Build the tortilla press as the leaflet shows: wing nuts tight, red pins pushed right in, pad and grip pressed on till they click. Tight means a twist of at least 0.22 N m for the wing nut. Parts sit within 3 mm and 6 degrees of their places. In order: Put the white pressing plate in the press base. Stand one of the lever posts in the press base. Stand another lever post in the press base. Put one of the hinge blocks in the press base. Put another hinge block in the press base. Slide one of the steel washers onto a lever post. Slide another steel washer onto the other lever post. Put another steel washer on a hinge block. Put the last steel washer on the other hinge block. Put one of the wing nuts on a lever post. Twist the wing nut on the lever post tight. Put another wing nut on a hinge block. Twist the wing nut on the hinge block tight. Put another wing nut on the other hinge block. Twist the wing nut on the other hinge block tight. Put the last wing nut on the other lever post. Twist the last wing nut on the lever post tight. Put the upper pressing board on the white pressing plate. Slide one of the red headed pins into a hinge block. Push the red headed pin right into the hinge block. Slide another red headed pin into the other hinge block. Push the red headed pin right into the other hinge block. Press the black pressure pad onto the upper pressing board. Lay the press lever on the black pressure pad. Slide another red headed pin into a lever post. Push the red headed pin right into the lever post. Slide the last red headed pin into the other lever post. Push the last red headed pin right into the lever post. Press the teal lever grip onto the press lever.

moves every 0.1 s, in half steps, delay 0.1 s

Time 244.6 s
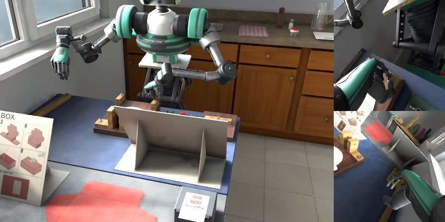C527 R375638623500600500494500400027t515526624i524568625m506568625r490540566l478539559e383638715 L484675633499600501568502427008t518469607i518439608m507455564r490458557l479459552e576641638

Lt500498499i500503499
Lt500499500i500501500
Lt500501500i500499500
Lt500502500i500498500
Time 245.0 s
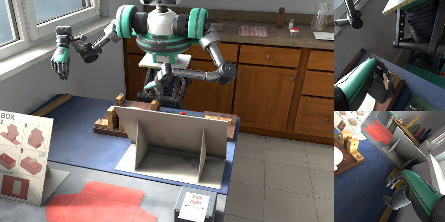C527 R375638623500600500494500400027t515526624i524568625m506568625r490540566l478539559e383638715 L483675633499600501568502427008t518470607i518439608m507455564r490458557l479459552e576641638

Lt500503500i500497500
Lt499505500i499494500m500501504r500502503l500501503
Lt499503500m500500506r500502504
Lm500500506r500502504
